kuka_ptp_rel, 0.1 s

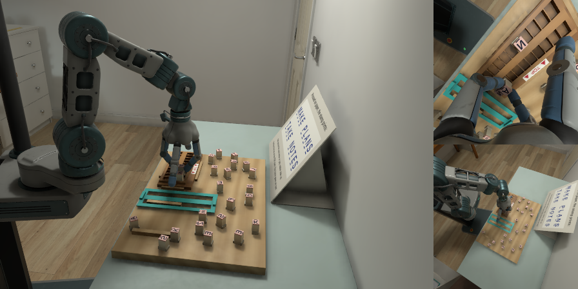R joints 37 -61 2 127 0 51 38, 457 15 80, 0 0 -100, 97 -25 0, 17, tips 0 -18 157, 120 0 142, 0 18 157, -120 0 142. Torso joints 540. Base. Camera 427 -978 635, 13 89 -43, 99 -12 3

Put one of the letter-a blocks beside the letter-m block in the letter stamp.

PTP_REL {A1 -0.01, A2 0.01, A3 0.38, A4 0.25, A5 -0.01, A6 -0.60, A7 -0.09}
GRIP(13.5)
